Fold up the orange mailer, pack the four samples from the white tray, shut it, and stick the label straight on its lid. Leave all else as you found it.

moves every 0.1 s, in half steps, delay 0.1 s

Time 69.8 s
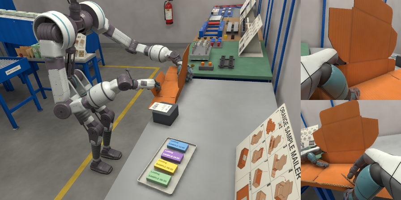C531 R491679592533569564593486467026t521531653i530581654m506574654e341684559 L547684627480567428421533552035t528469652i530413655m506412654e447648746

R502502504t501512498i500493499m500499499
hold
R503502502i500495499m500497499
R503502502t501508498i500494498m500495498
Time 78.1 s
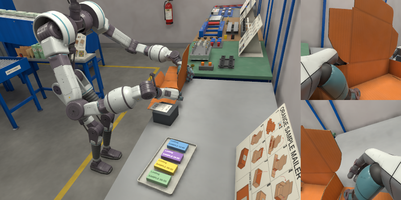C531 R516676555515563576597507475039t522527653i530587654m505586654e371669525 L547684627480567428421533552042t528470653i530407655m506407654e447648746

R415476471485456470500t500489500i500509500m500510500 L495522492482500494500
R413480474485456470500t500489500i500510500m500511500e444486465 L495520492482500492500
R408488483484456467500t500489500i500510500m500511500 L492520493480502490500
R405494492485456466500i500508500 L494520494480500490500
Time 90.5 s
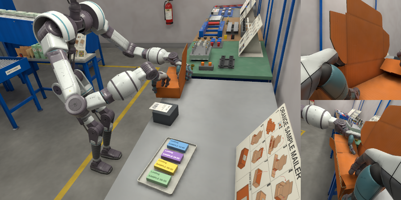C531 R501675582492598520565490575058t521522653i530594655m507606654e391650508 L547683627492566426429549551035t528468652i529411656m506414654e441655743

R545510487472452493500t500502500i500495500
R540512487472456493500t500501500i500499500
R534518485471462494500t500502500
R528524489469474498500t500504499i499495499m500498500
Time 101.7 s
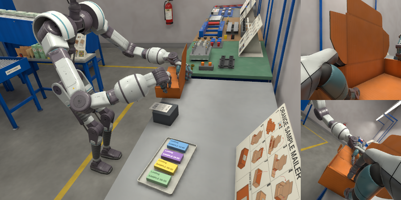C531 R511670570511594532527466590028t522534653i530582654m506583654e395648509 L547683627492566426429549551035t528468652i529411656m506414654e441655743

R503470507493502508500t500490500i500510500m501511503
R512464530484518507500t500489500i500510500m501513501
R518472552475534506500i500507500m500508498
R518490564474542505500m499503498
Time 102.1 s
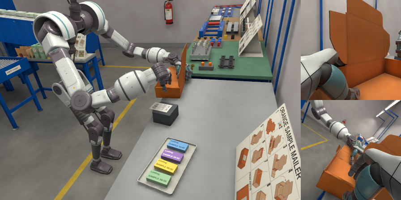C531 R511664573510597523536475590052t522522653i530594655m507595657e397646508 L547683627492566425429549551035t528468652i529412655m506414654e440655743

R522492562473544503500m499500498
R522500553473546503500
R522508546474546501500
R522518534474544501500
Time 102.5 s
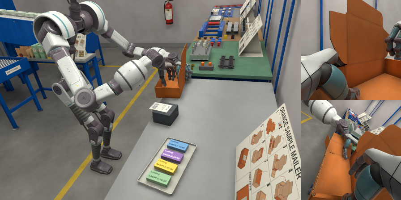C531 R515663584510599500564494576056t522520653i530596655m506596654e403645511 L547683627493566425429549551035t528468652i529412655m506414654e440655743

R522528525474544501500
R524544519474544501500
R522558513476540502500
R512576503484526500500e502520529 L498524492482502499500
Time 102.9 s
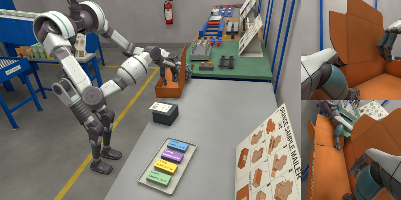C531 R519669588505598479585507552056t522520653i530596655m506596654e410649521 L547683627493566425429549551035t528468652i529412655m506414654e440655743

R504588493 L500522493486502501500
R498566485497502498500 L499518495488502500500e484530472
R497532482498500499500 L500516493e486526476
R494510478 L497514482489502498500e488528470
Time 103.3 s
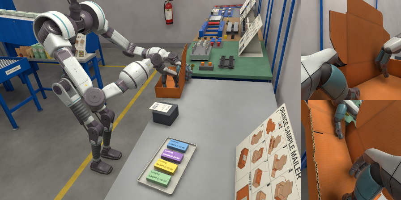C531 R519683586504596473589509544056t522520653i530596655m506596654e406652521 L547683627492567426429548551035t528468652i529412655m506414654e441654744

R491506469500502500500 L492514467491504499500
R486506452 L486514445491506499500
R480504439501504503500t499499500 L482514431
R476504430501504503500 L478512424494506499500
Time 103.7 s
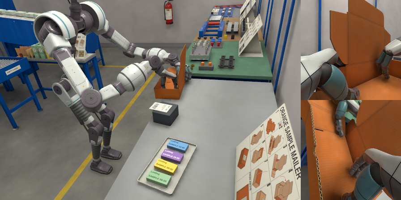C531 R517683578504596473590509543055t522520653i530596655m506596654e400651515 L545683620491565425430549551034t526468652i529413655m506414654e442656739

R474504431500504500500 L479510422495506497500e506522455
R476504435500504500500 L479510425497506498500
R479502441500504500500 L480510435
R484504456 L486510450
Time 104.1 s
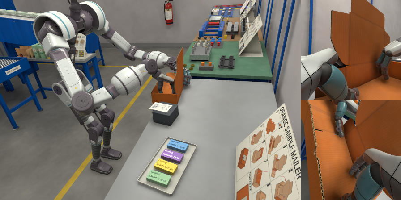C531 R511683564503596473591509541055t522520653i530596655m506596654e391649507 L541683604488563423432551553033t526468652i529415655m506414654e445659731

R490504473502502501500 L490510466501502498500
R495504497511500502500 L494510483
R498504511520500502500
R500502516523500504500
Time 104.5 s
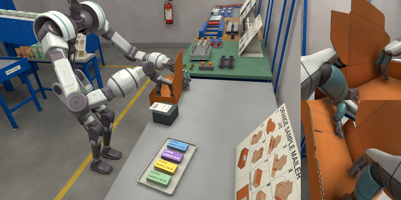C531 R509684560502598478591507540055t522520653i530596655m506596654e388649505 L539683599487563424432551553033t526468652i529415655m506414654e446660729

R500504519524498503500
R500514519525498501500
R499524518524498503500
R500528512515498502500
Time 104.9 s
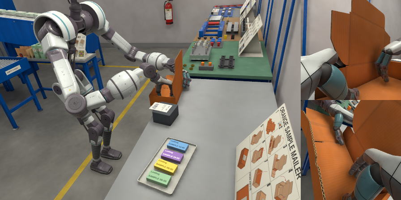C531 R509685565501600496591501542055t522520653i530596655m506596654e385651506 L539683599487563423432551553033t526468652i529415655m506414654e446660729

R501528503
R499526502i500501500
hold
hold
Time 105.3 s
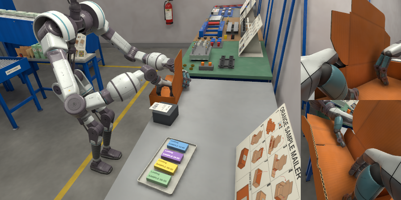C531 R509686566500600500591500543056t521519653i529595654m506596654e385651507 L539683599487563423432551553033t525468652i529415655m506414654e446660729

Rt501502500 L510502503500500500500
Ri501502500 L520492514t496508501i500497500m500497500
L534484545500500500500t496511501i500492500m500492500
L542480578t498511501i500488500m500489500
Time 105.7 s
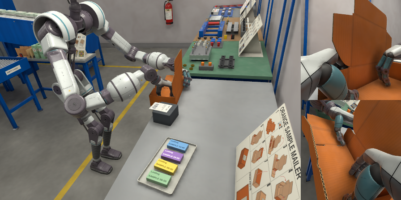C531 R509686566500600500591500543056t521519653i530596654m506596654e385652507 L542681603487563423432551553043t522475653i529411655m506411654e446659730

L543478595m500491500e501476542
Rt501502500 L539478595t500505500e502472543
L543480588503496507500t500502500
Ri500502501 L547482574505492515500
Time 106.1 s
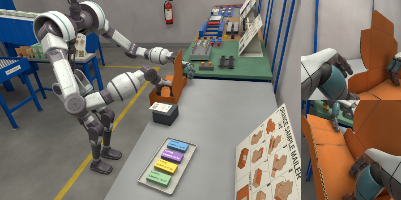C531 R509686566500600500591500542057t521519653i530596654m506596654e385651507 L551676623487563424430549552060t522482653i529403655m506402655e447653739

Rt501503501 L549490536511484528500
L549502499517476538500
Rt502503501i501502501 L549506480519472542500t500499500
Rt502503500 L546508474518472543500
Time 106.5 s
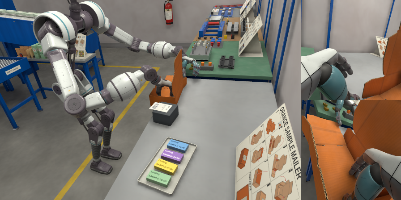C531 R509686566500600500591500543056t521519654i530596655m506596654e385651507 L561675626482567428414524544060t521483653i529403655m506402655e457640744

L534512458512474542500
L518516439507478539500
L492520419498486531500e531500456
Ri500503500 L476520416489494522500e513518459
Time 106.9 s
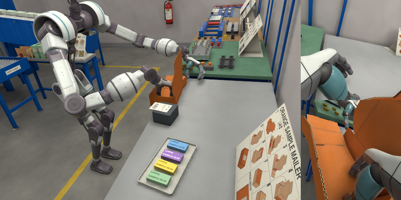C531 R509686566500600500591500543056t521519653i530595655m506596654e385651507 L564677614473563427405496531059t521481653i529403655m506402655e467635737

Rt502504500 L478516443490498513500
L492510479t500502500
hold
hold
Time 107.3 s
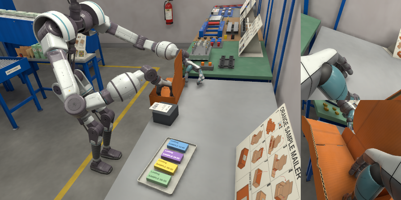C531 R509686566500600500590500543056t521519653i530596655m506596654e385651507 L560679607470558424405492531059t521481653i529403655m506402655e468637734

hold
Rt502504500
L500502500
hold
Ri501503500
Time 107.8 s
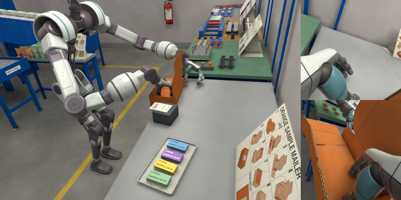C531 R509686566500600500590500543056t521519653i530596655m506596654e385651507 L560678607470558424405492531059t521482653i529403655m506402655e467637734

L503502499
hold
Rt502504500
R499526502501500498500 Le496510495
Le485528486
Ri500502501 L501504498e477542477
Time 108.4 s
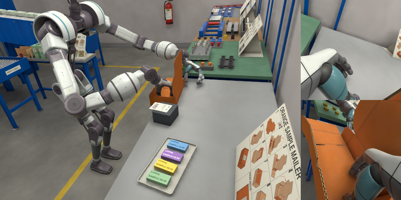C531 R509686566499600500590500543056t521520653i530597654m506596654e385651507 L560678607470558424405492531059t521482653i529403655m506402655e466640733

Le475546471
Le474546469
Le475544464
Le474544461
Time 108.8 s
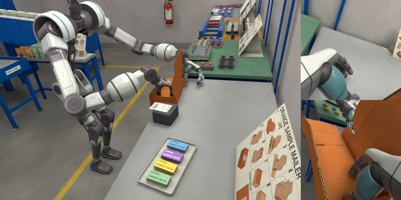C531 R509686566500600501590500543056t521520653i530596655m506596654e385651507 L560678607470558424405492531059t521482653i529403655m506402655e460650726

Le480534467
Ri500502500
hold
hold
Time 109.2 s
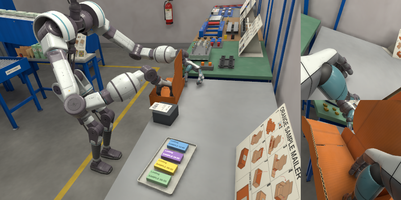C531 R509686566500600501590500543056t521520653i530596655m506596654e385651507 L560678607470558424405492531060t521482653i529403655m506402655e458654722

L475502506499500495500t500499500i500502500m500501500
L448500509498502492500t500495500i500505500m500505500
L436502499493502496500t500495500i500506500
L437502481490500501500t500495500i500506500m500505500
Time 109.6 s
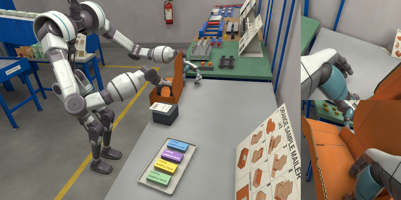C531 R509686566500600501590500543056t521520653i530596655m506596654e385651507 L553678609472558424405496531052t521478653i529406655m506405654e451656728

Rt503505500 L442506465488500505500t501496500i500506500m500505500
L451506453485500505500t501498500i500506500m500505500
L466506447485500505500t501497500i500507500m500505500
L482504448487500506500t501497500i500507500m500505500
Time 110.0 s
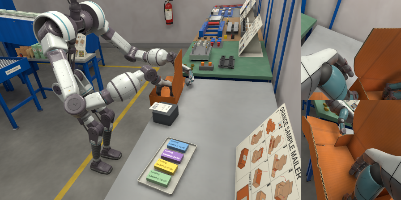C531 R509686566500600500590500543056t521520653i530596655m506596654e385651507 L541678601471550419405497531040t521472653i529414655m506411654e444662726

L491506457t501502500i500507500m500505500
L495506469496500502500i500507499m500505500
L499504483i500507499m500505500
L501502491i500506500m500505500
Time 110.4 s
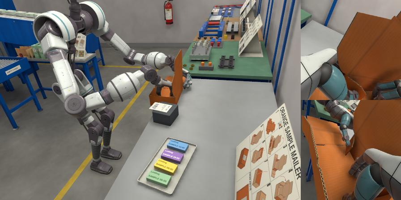C531 R509686566500600500590500543056t521520653i530597655m506596654e385651507 L538678593470545416405496532033t521474653i529423655m506417655e443664722

Ri500501500 Lm500505500
Li501505500m500505500
Li501501500m500505500
Ri500501501 Lm500505500
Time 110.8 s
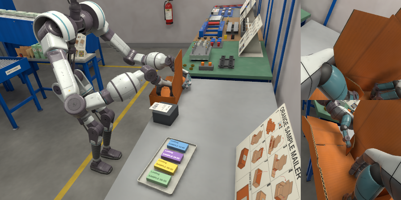C531 R509686566500600500590500543056t521520653i530597654m506596654e385651507 L538678592470545416405496532028t521474653i530428655m506424655e444664721

Lm500505500
L502504497m500505500
Rt503505500i500501500 Lt501489499i499507498m500502499
Lt502480497i499512496m500504497
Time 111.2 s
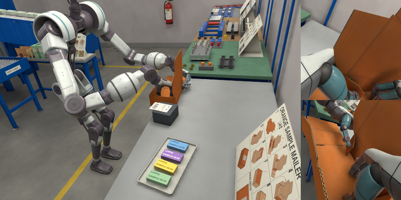C531 R509686566500600501590500543056t521520653i530596655m506596654e385651507 L538678592470545416405496532026t521474653i530427655m506428655e444664721

Lt502475494i499516494m500507496
Lt501483495m500507496
L499502497t500489497i500516494m501510497
hold
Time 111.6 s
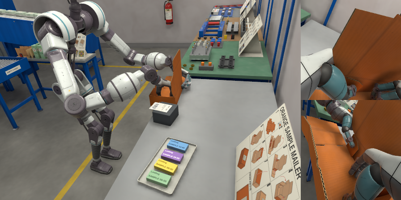C531 R509686566500600501590500543056t521519653i530596655m506596654e385651507 L538678592470545416405496532005t522457650i529433653m506431653e444665721

hold
Rt504506500 L499502497500500500500
Lt500488496
hold
Lt500490497i498510496m500505497
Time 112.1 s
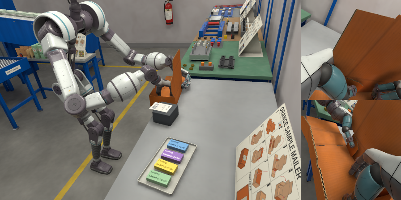C531 R509686566500600501590500543056t521519653i530596655m506596654e385651507 L539678592470545416405496531004t522459651i530435653m506433653e444665721

Rt504507500 L499502502t500497499i499504499m500502499
L500502507t500501500i501500500m500499500
L504502514502500501500i501500500
L505502519503500499500t500501500i500500499
Ri499501500 L507502523503500499500t500501500m500500499
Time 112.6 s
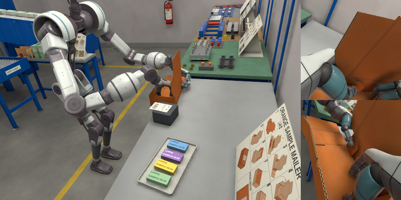C531 R509686566499600501590500543056t521520653i530597655m506596654e385651507 L539678594471546416405496531009t522461651i531432655m506430654e443664723

L509504528504500500500t500503500i500499499m500498499
L518502555511500497500t500508500i500492499m500492499
Ri499501501 L523496583520502493500t500513502i500484500m500485500
Ri499500501 L500482591518502492500t499514502i499480500m500482501
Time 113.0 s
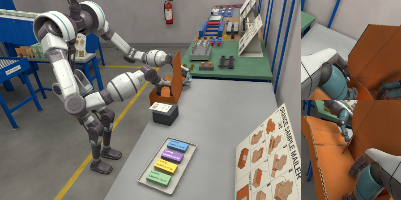C531 R509686566499600501590500543056t521520653i530597655m506596654e385651507 L541678606472554421405496531026t522469652i531423654m506422653e444660731

L469466579513502494500t499509501i499487501m500489501
Ri499501500 L446458568509500493500t500503500
R500526500 L440448550506500494500t500499500i500500501
L451444504508502495500t500498500i500501500
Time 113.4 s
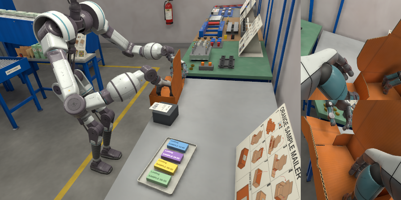C531 R509686566500600501590500543056t521520653i530596655m506596654e385651507 L531668621476561425405500530046t521477653i530410655m506411654e437653749

Ri499501500 L478442459507502497500t500497500
L529462443505502499500t500497500
L569486450
L567498470
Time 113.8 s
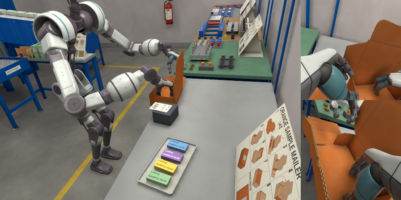C531 R509686566500600500590500543055t522521653i529597655m506596654e385651507 L535660612476565428405500531042t522474653i530411654m506411654e446652742

Ri501499500 L539502486m499499500
L516500496
L499502502
L462504517
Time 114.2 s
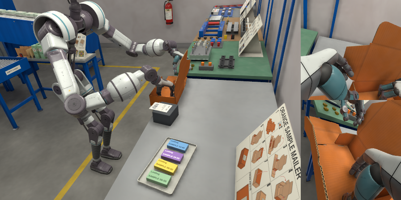C531 R509686566500600500590500543055t522521653i529597655m506596654e385651507 L539660611476564427405500532042t522473653i530411654m505411654e449652739

Rt502504500i501498500 L422504533503500499500i500499500
L403504542
Ri501498500 L400502543503500499500
L401504541504500500500
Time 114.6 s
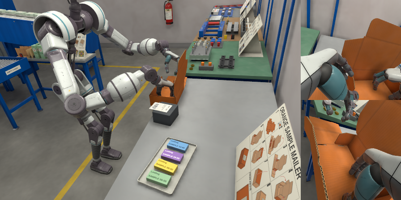C531 R509686566500600500590500543055t522521653i530597655m506596654e385651507 L520660619477566429405501531042t521473653i530411654m505410654e435651753

Ri501498500 L401504541504502500500
L399504540
Rt502503500i501498500 L405510539503502502500
Rt501503500 L420536529
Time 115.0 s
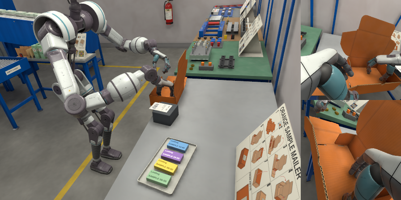C531 R509686566500600501590500543055t522521653i530597655m506596654e385651507 L498661628478568431405500531042t521473653i530410654m505410654e420645767

Ri500497500 L444564516503502499500
L482582499505502496500
L514582488506500494500
Rt502502500 L519554488
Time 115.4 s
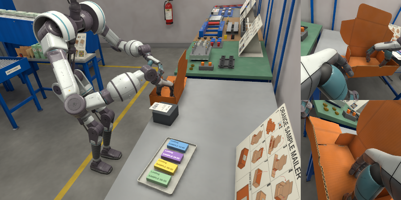C531 R509686566500600500590500543055t521521653i530596655m506596654e385651507 L493676629480571433405503531042t521473653i530410654m505411654e411648767

L510520494501500498500
Lm501500500
L502502501
hold
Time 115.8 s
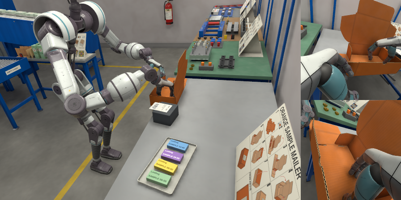C531 R509686566500600501590500543055t521520653i530596655m506596654e385651507 L494678629480572433405503531042t521473653i530410654m506411654e411650766

hold
hold
Ri500499500
L503500499
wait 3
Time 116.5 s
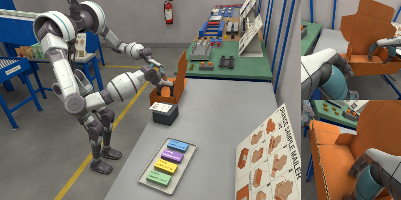C531 R509686566500600501590500543055t521520653i530596655m506596654e385651507 L494678629480572433405503531042t521473653i530410654m506411654e411649766

L536500486501504503500t500497500i500503500m499503500
Rt502502500 L566500474500506504500t500495500i500504500m499504500
Rt502501501 L567502461493504508500i500504500m500504500
L547504449486500508500t500496500i500504500m500504500
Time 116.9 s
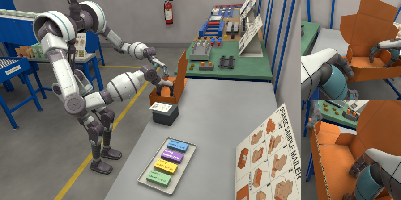C531 R509686566500600500590500543055t521520653i530596654m506596654e385651507 L503678624476570432406501534033t522469653i530416654m506414654e421651761

L526504441480500507500t500497500i500503500m500505500
L510504436477500507500t500497500i500501501m500504500
L494506440476498509500t500496500i500502501m500504500
L481506449477500507500t500496500i500499500m500505500
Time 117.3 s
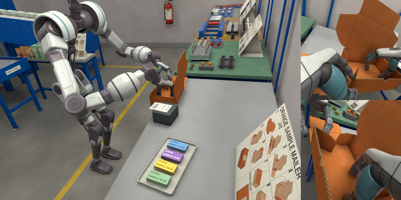C531 R509686566499600500590500543055t521520654i530595655m506596654e385651507 L506678611472556422406501534025t522465653i530420655m506420654e423658751

L479506462485500505500t500496500i500498500
L485504470t500496500m500505500
Rt502501500 L492502482t499496500m500500501
Ri500500501 L498502492498500499500t499496500m500499500
